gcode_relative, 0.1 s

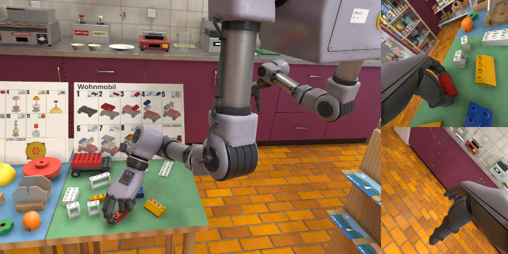R 491 -317 148, 0 0 -100, 100 0 0, 96, tips 15 -12 123, 26 105 124, 5 106 125, -16 106 122, -40 102 103. L 223 402 15, 0 0 -100, 51 -86 0, 57, tips 14 -12 124, 24 -84 125, 5 -84 125, -11 -40 62, -27 -38 56. Base. Camera -393 585 597, 76 -49 -43, -52 -85 7

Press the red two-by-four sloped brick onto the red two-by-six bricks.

T2 G91 G1 X0.0 Y0.0 Z0.5 A0.0 B0.0 C0.0 S42.3
T2 M100 (ring) 0.0 0.0 -1.5
T2 M100 (little) -0.1 0.0 -1.3
